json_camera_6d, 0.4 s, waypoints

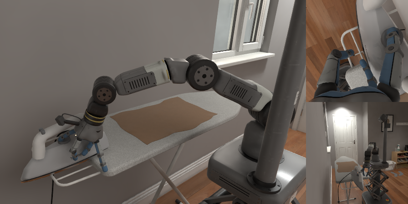R -225 162 754, -40 86 33, 40 -16 90, 24, tips 0 -19 123, 84 0 118, 0 19 123, -96 0 109. Camera 1361, 4 -93 -36
{"arm": {"position": [-0.225, 0.162, 0.754], "rotation": [-0.824, -0.492, 0.281, 0.405, -0.164, 0.900], "gripper": 0.024, "thumb": [0.000, -0.019, 0.123], "index": [0.084, 0.000, 0.118], "middle": [0.000, 0.019, 0.123], "ring": [-0.096, 0.000, 0.109]}}

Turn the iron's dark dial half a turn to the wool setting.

{"arm": {"position": [-0.208, 0.160, 0.748], "rotation": [-0.835, -0.463, 0.298, 0.411, -0.166, 0.896], "gripper": 0.025, "thumb": [0.000, -0.019, 0.123], "index": [0.070, 0.000, 0.125], "middle": [0.000, 0.019, 0.123], "ring": [-0.096, 0.000, 0.109]}}
